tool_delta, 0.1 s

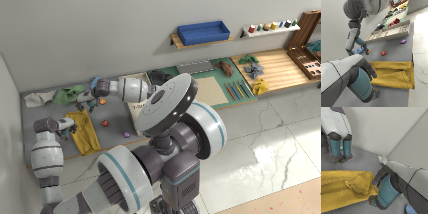R -325 1438 1069, -1 100 0, -98 -1 20, 36, tips 21 30 153, 30 86 154, 6 86 154. L -388 1435 875, 1 100 -1, -41 -1 -91, 35, tips 21 -30 153, 30 -86 155, 6 -86 154. Base. Camera 1531, 8 78 61, 99 -10 0

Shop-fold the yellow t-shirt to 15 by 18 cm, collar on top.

R494500495500500518501t500500500i500500500m500500500 L459469494500499482501t500500500i500500500m500500500 B500500500
